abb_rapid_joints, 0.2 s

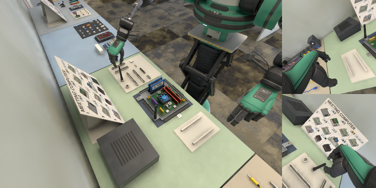R joints 33 67 -42 110 46 -54 37, 506 -298 145, 7 0 -100, 99 9 7, 12, tips 15 27 124, 15 66 126, 6 43 75, -10 40 66, -21 39 59. L joints -6 57 12 129 49 -79 26, 413 329 212, 0 -1 -100, -100 1 0, 68, tips 15 -5 125, 23 -88 126, 6 -89 126, -10 -40 66, -21 -39 59. Torso joints 379. Base. Camera 846 295 703, -39 -47 -79, -72 69 -5
T_ROB_R: MoveAbsJ [33.1,67.4,-42.4,110.1,45.8,-54.3,36.7], vmax, fine, tool0;
T_ROB_R: g_MoveTo 12.4;
T_ROB_R: Set_thumb [14.8,27.3,124.4];
T_ROB_R: Set_index [15.3,66.0,125.5];
T_ROB_R: Set_middle [6.3,43.4,74.7];
T_ROB_R: Set_ring [-9.8,40.4,66.3];
T_ROB_R: Set_little [-21.1,39.5,59.2];
T_ROB_L: MoveAbsJ [-6.3,57.4,12.3,129.3,49.2,-78.7,26.5], vmax, fine, tool0;
T_ROB_L: g_MoveTo 68.4;
T_ROB_L: Set_thumb [15.5,-5.2,124.6];
T_ROB_L: Set_index [23.4,-88.2,125.6];
T_ROB_L: Set_middle [6.4,-88.8,125.7];
T_ROB_L: Set_ring [-9.8,-40.2,66.1];
T_ROB_L: Set_little [-20.9,-38.8,59.4];
Set_torso [379.4];
Set_base [0.0,0.0,0.0];

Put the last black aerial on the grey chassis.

T_ROB_R: MoveAbsJ [32.1,66.7,-42.9,109.5,44.2,-53.4,37.5], vmax, fine, tool0;
T_ROB_R: g_MoveTo 12.2;
T_ROB_R: Set_thumb [14.6,27.5,124.6];
T_ROB_R: Set_index [15.1,66.4,125.6];
T_ROB_R: Set_middle [6.2,43.4,74.7];
T_ROB_R: Set_ring [-9.9,40.5,66.4];
T_ROB_R: Set_little [-20.9,39.5,59.2];
T_ROB_L: g_MoveTo 68.3;
T_ROB_L: Set_thumb [15.4,-5.0,124.6];
T_ROB_L: Set_index [23.4,-88.4,125.6];
T_ROB_L: Set_middle [6.4,-89.0,125.8];
T_ROB_L: Set_ring [-9.9,-40.2,66.2];
T_ROB_L: Set_little [-21.0,-38.9,58.9];
